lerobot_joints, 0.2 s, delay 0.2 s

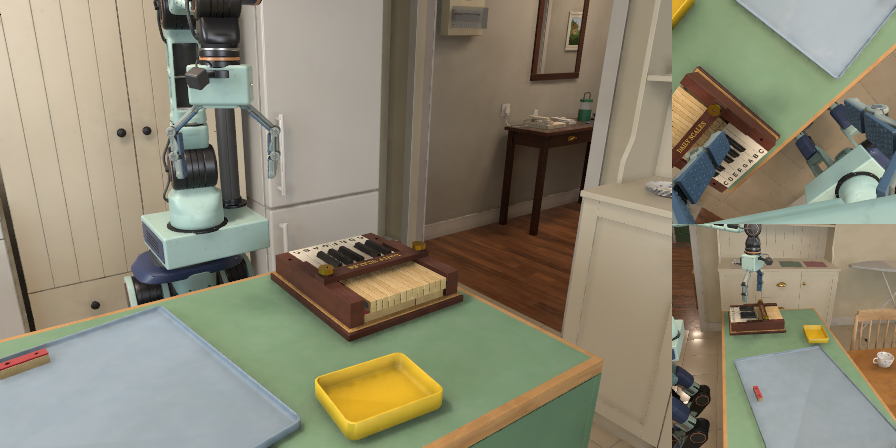R joints 9 5 0 92 -1 83 21, 439 -69 264, -1 -1 -100, -51 -86 1, 138. Torso joints 303. Base. Camera 1254 -379 472, -79 52 -32, 55 84 0
{"j1.pos": 9.4, "j2.pos": 5.0, "j3.pos": 0.2, "j4.pos": 92.1, "j5.pos": -0.6, "j6.pos": 83.2, "j7.pos": 21.4, "grip.pos": 100, "t1.pos": 302.8, "forward.pos": 0.0, "left.pos": 0.0, "turn_left.pos": 0.0}

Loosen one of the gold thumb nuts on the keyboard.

{"j1.pos": 0.9, "j2.pos": 10.0, "j3.pos": 1.0, "j4.pos": 86.1, "j5.pos": -0.1, "j6.pos": 84.5, "j7.pos": 79.4, "grip.pos": 64, "t1.pos": 302.8, "forward.pos": -0.1, "left.pos": 0.1, "turn_left.pos": 0.0}
